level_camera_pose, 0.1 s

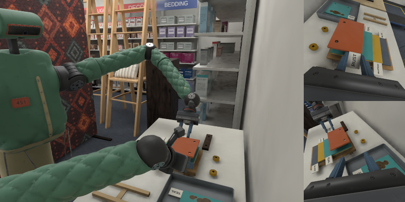R 98 401 579, 50 59 64, 79 1 -62, 57. L 151 451 872, -31 63 -71, -92 0 40, 35. Camera 530, 0 30 95, 100 1 0
R525600395550559564579501438057 L538613468469563429408500540035

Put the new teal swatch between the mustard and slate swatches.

L538614468469563429408500540025
